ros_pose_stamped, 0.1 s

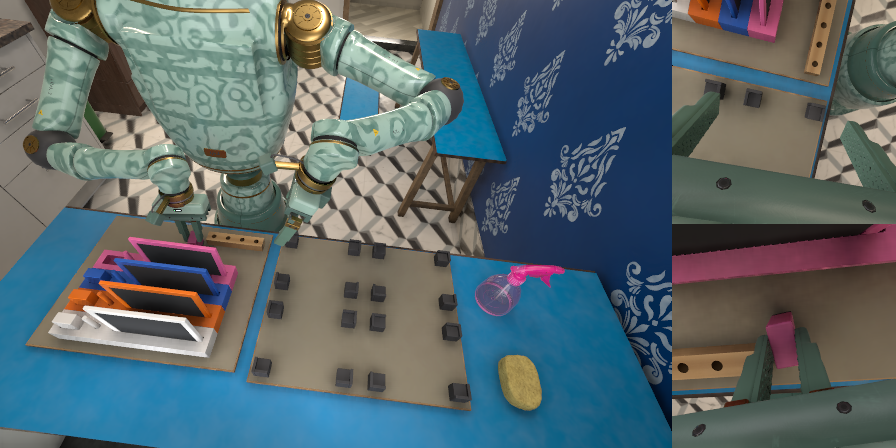R 354 -12 63, 16 3 -99, 13 -99 -1, 21. L 385 246 231, 0 -41 -91, -100 -1 0, 110. Base. Camera 775 354 724, -62 -1 -79, -10 99 7
right_pose: {position: {x: 0.3536, y: -0.0117, z: 0.0634}, orientation: {x: -0.994, y: -0.065, z: -0.083, w: 0.009}}
right_gripper: {position: 0.0210}
left_pose: {position: {x: 0.3849, y: 0.2462, z: 0.2309}, orientation: {x: 0.694, y: -0.688, z: 0.151, w: 0.150}}
left_gripper: {position: 0.1100}
base: {forward: 0.0000, left: 0.0000, turn_left: 0.000}

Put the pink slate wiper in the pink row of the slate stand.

right_pose: {position: {x: 0.3513, y: -0.0180, z: 0.0830}, orientation: {x: -0.983, y: -0.163, z: -0.074, w: 0.037}}
right_gripper: {position: 0.0161}
left_pose: {position: {x: 0.3849, y: 0.2460, z: 0.2312}, orientation: {x: 0.694, y: -0.688, z: 0.151, w: 0.149}}
base: {forward: 0.0000, left: 0.0001, turn_left: 0.000}
